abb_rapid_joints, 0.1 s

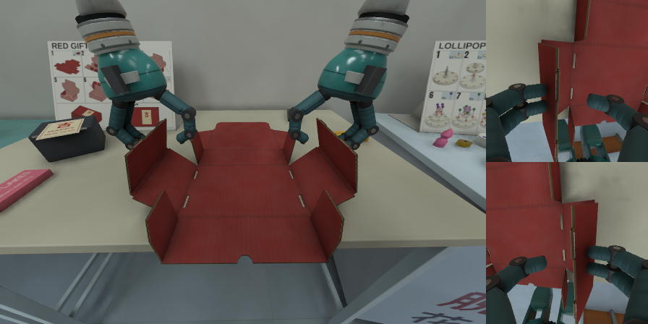R joints 73 55 -61 103 -95 82 -29, 461 -140 96, 1 17 -99, 0 -99 -17, 48, tips 0 -33 129, 12 32 130, -12 32 130. L joints 85 59 -77 103 -87 71 -29, 461 142 96, 0 -18 -98, 1 -98 18, 47, tips 0 33 130, 12 -31 130, -12 -31 130. Torso joints 474. Base. Head 0 35. Camera 196 0 244, 82 0 -57, 0 -100 0
T_ROB_R: MoveAbsJ [73.5,55.3,-60.6,103.4,-95.4,82.3,-28.8], vmax, fine, tool0;
T_ROB_R: g_MoveTo 47.8;
T_ROB_R: Set_thumb [0.0,-33.1,129.4];
T_ROB_R: Set_index [11.5,31.7,130.2];
T_ROB_R: Set_middle [-11.5,31.8,130.3];
T_ROB_L: MoveAbsJ [84.8,59.3,-77.0,103.0,-87.2,71.1,-28.9], vmax, fine, tool0;
T_ROB_L: g_MoveTo 47.1;
T_ROB_L: Set_thumb [0.0,32.9,129.6];
T_ROB_L: Set_index [11.5,-31.3,129.9];
T_ROB_L: Set_middle [-11.5,-31.3,130.0];
Set_torso [474.5];
Set_base [0.0,0.0,0.0];
Set_head [0.0,35.0];

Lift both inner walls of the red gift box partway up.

T_ROB_R: MoveAbsJ [70.3,60.8,-59.4,104.0,-94.0,80.8,-34.1], vmax, fine, tool0;
T_ROB_R: g_MoveTo 47.4;
T_ROB_R: Set_index [11.5,30.9,130.2];
T_ROB_R: Set_middle [-11.5,31.0,130.0];
T_ROB_L: MoveAbsJ [82.0,64.7,-76.4,103.6,-86.3,70.1,-34.5], vmax, fine, tool0;
T_ROB_L: g_MoveTo 46.4;
T_ROB_L: Set_index [11.5,-31.0,129.9];
T_ROB_L: Set_middle [-11.5,-30.5,129.9];
Set_base [0.1,0.2,0.0];
